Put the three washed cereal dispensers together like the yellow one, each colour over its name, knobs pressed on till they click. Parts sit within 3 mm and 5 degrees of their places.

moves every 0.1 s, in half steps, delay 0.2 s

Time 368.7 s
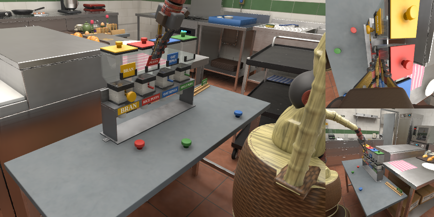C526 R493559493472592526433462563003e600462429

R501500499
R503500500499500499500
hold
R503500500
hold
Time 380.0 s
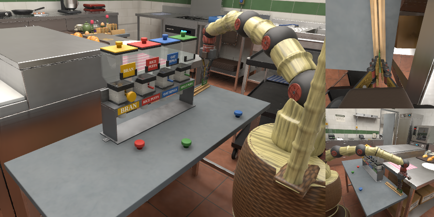C526 R570622626499600500419499559003e592529524

R527394465506502506500
R523400455506502506500
R512410441506504506500
R498422426504504507500
R482434412504502507500
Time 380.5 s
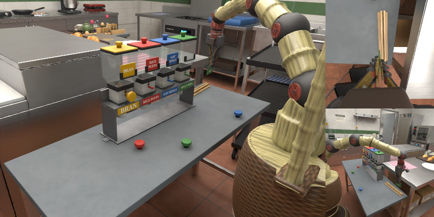C526 R576599618494600506420492560003e598504510

R470444403504502507500
R465448398506502506500
R465450398504502507500
R465450398504502507500
R466450396503502506500
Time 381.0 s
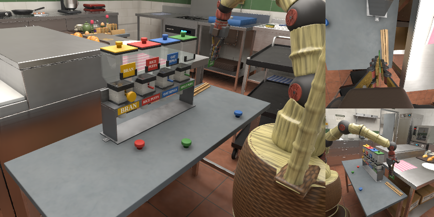C526 R570584595489599512423484561003e599482487

R465450395504504507500
R464450396504502507500
R465450398504502507500
R465450398504502507500
R464450396503502509500
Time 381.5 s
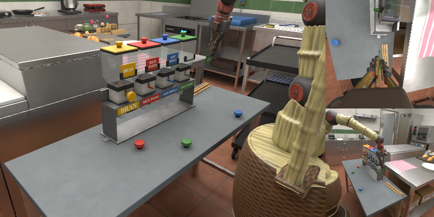C526 R561573569483597517425476562003e601469461

R464450396503502509500
R465450398504502507500
R463452402504502507500
R459456417504502507500
R453462443503502509500
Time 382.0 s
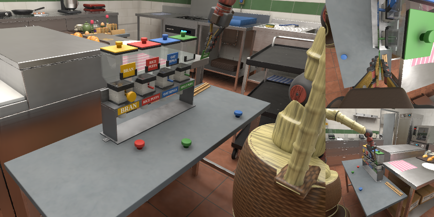C526 R553561544477595523428468562003e607462435

R449472477501502507500
R450482503501502507500
R460490519
R474494519501500504500
R489494511503500503500
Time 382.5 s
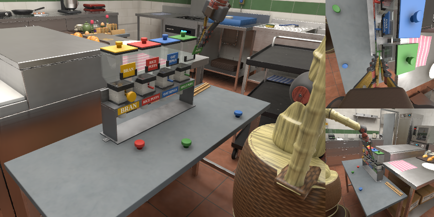C526 R540555535473593526432463563003e608461431

R497496503
hold
hold
hold
hold
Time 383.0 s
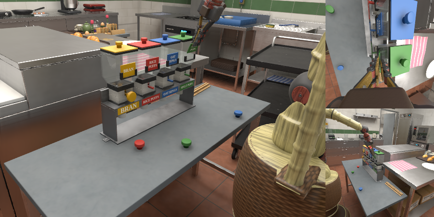C526 R538554537472592527432461562003e607462432

R503496500
R504496501
R506498503
R504498501
hold
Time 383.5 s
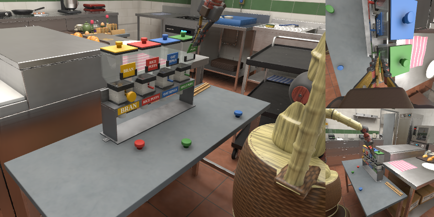C526 R538555538472592527432461562003e607462432

hold
hold
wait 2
R501498501497498503500
R500500503496498504500
R500504506491496506500
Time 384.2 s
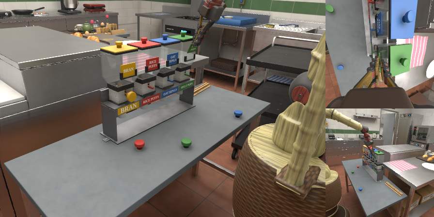C526 R538555538471592526432461562003e607462433

R498506507490496507500
R498508507491496508500
R499510504494496508500
R501506501
R503504500
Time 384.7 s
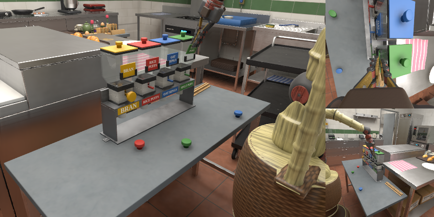C526 R537557540465592518432462563003e605462437

R503502500
R504500501501500499500
R503500500503502497500
R501498499504504496500
R499500496507504493500
